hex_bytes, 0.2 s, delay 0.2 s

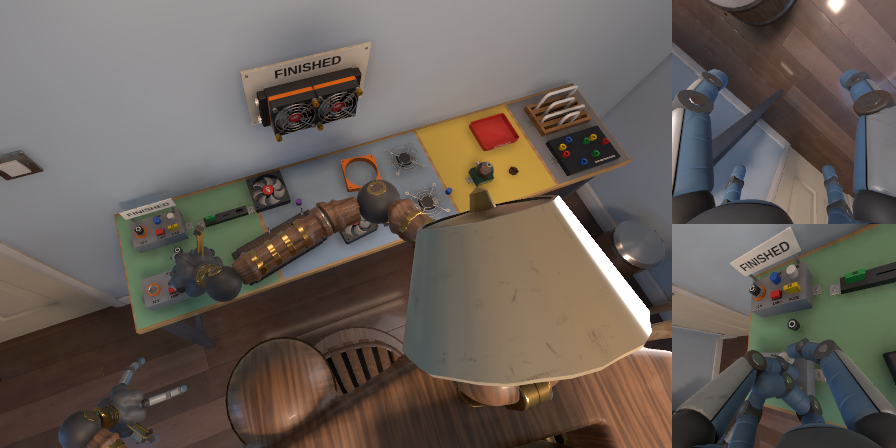R -364 1095 335, -59 71 38, 61 70 -38, 0, tips 0 14 157, 18 1 178, 0 -24 113, -17 0 179. L -478 1315 -18, 12 97 21, 28 17 -94, 195, tips 0 110 179, 110 0 179, 0 -110 179, -110 0 179. Base. Camera 2048, 6 92 39, 100 -7 0

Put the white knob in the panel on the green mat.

7E28348108017F07ECFFF800800800800800800800800800800800800800800800800800800000800800800800800800800800800800800800800800800
